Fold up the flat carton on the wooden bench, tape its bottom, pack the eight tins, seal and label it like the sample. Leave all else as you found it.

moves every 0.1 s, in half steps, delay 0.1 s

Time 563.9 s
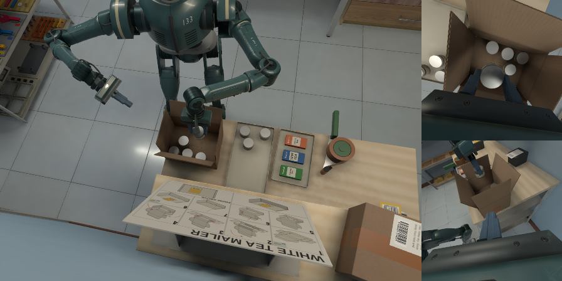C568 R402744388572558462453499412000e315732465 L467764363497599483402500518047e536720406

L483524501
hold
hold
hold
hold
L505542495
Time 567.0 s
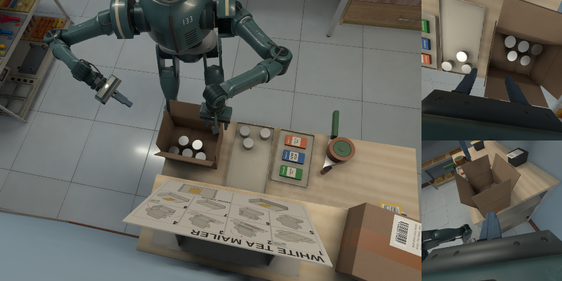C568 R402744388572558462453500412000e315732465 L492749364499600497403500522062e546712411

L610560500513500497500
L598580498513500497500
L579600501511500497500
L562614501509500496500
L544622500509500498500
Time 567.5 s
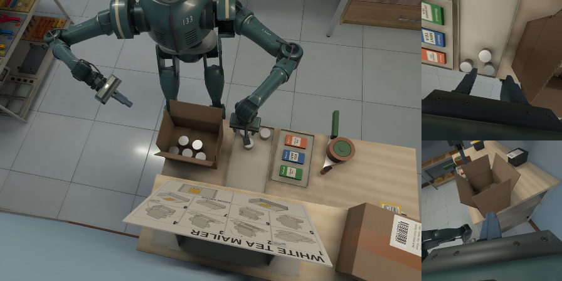C568 R402744388572558462453499412000e315732465 L517768364502600509403500522062e558718420

L529618500507500498500
L515576500504500499500
L504528499
hold
hold
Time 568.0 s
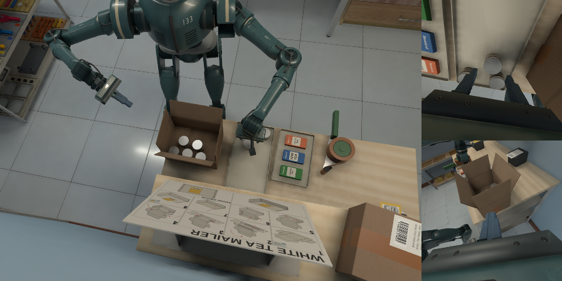C568 R402744388572558462453499412000e315732465 L523787365503599514403500523062e559727422

L500500500
hold
L499516502
L498542501
L498558501
L500554500
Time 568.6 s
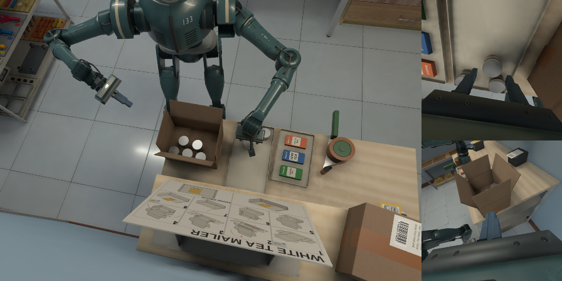C568 R402744388572558462453499412000e315732465 L523792365503599514403500523062e558728422

L500536500500500500480
L500518500
hold
hold
hold
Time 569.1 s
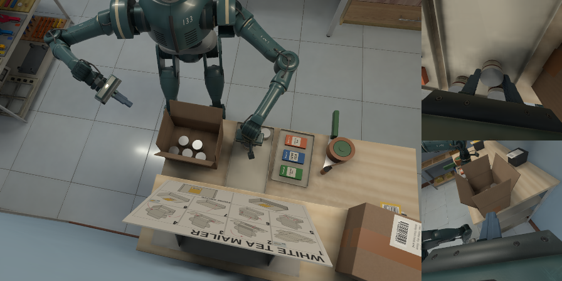C568 R402744388572558462453499412000e315732465 L523799365503599514403500523047e557732421

hold
L500498500500500500492
L500492500
L499470502
L499438502e506468500
L499410498498498499500
L494394490498496499500
L484386483496494501500
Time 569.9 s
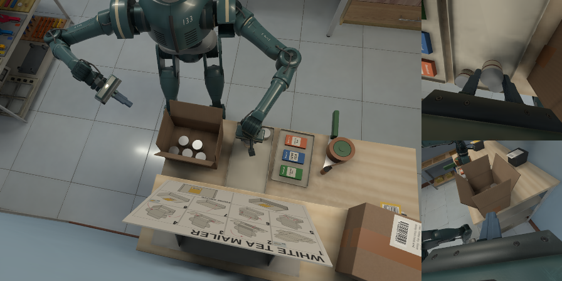C568 R402744388572558462453499412000e315731465 L523788365503599513402500522047e559726422

L466380480489494501500
L449380483485496502500
L433384485484498504500
L420396490484502504500
L404410496487506503500
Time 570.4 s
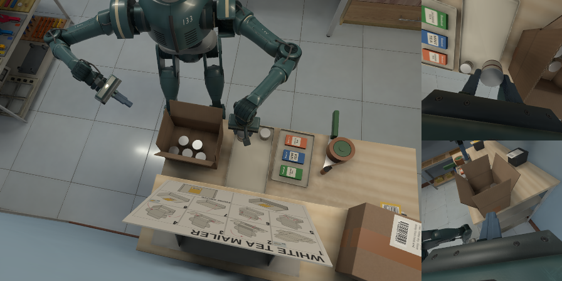C568 R402744388572558462453499412000e315731465 L513758360501600503402500518047e555716418

L390438507492510500500e444462463
L379472516499510498500e434456463
L378510526505508497500e433474465
L385540534509506496500
L393564541513502497500
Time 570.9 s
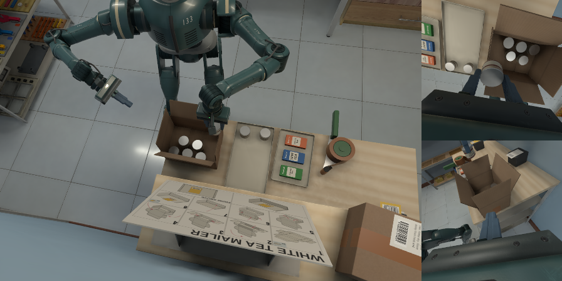C568 R402744388572558462453499412000e315731465 L484745362501600498403502525047e540706409

L399578542515498498500
L407586544515496498500
L412590546515494498500
L431570537513494499500
L465536519
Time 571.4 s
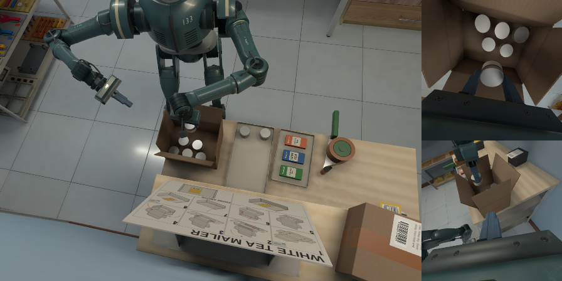C568 R402744388572558462453499412000e315731465 L458765373504599511403501524047e523714401

hold
hold
hold
L492542512
L485586525
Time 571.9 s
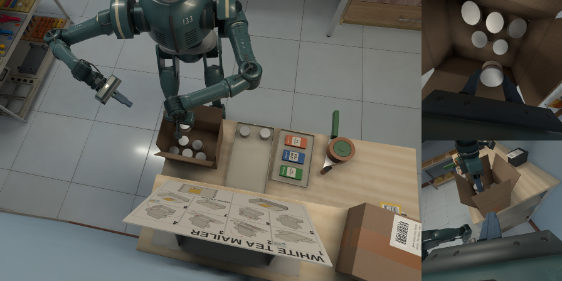C568 R402744388572558462453499412000e315731465 L454769376503599514402500522047e520717401

L484604527
L489588518
L495574511
L499562504
L500546500
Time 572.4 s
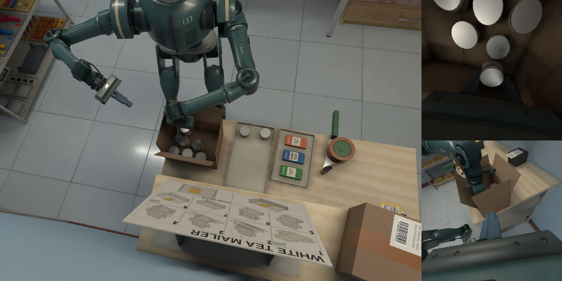C568 R402744388572558462453499412000e315731465 L451791381503599514403500522047e518728401

L502532501500500500510
L500516500
hold
hold
L500498500
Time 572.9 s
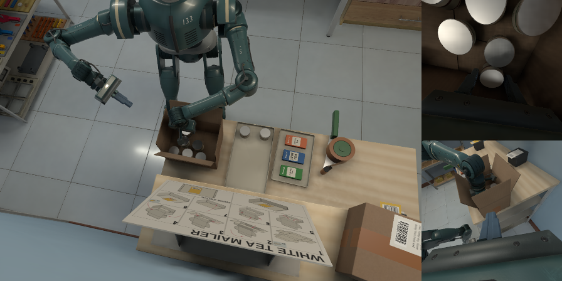C568 R402744388572558462453499412000e315731465 L451798381503599514403500522057e518732401

L500482500
L500460500
L502430492
L507408483
L516392473495502503500
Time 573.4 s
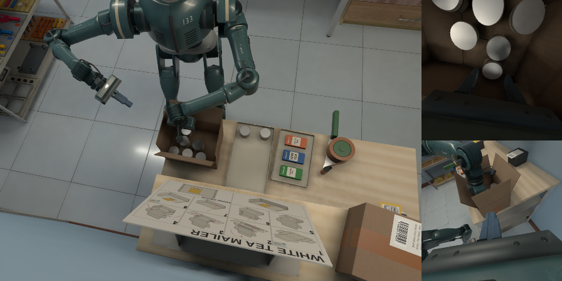C568 R402744388572558462453499412000e315731465 L451788380503599514403500522057e518728401

L530390469492506508505
L551394465486510515500
L572402464481512517500
L592412470483510518500
L605422475487504515500
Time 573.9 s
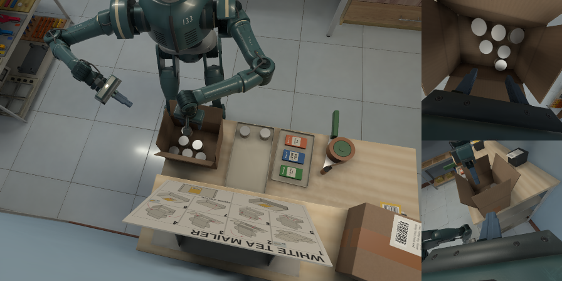C568 R402744388572558462453500412000e315731465 L464761372493600502405493529062e531715404

L617438481493496509500
L626458488497492503500
L631486491500492494500
L632516496502492486500e557500547
L622554503505496481500e550510545
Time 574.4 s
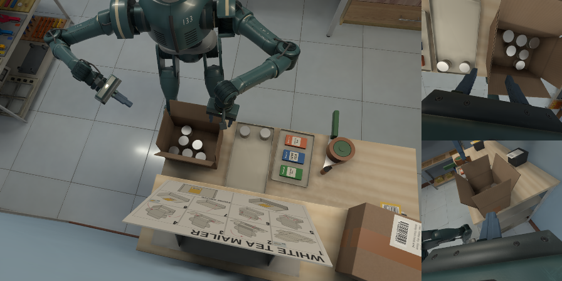C568 R402744388572558462453499412000e315731465 L496750368491600497404492526062e553712417

L605584511508502479500
L579608522510504480500
L552618535512500487500
L531622552518494495500
L517614557520490502500
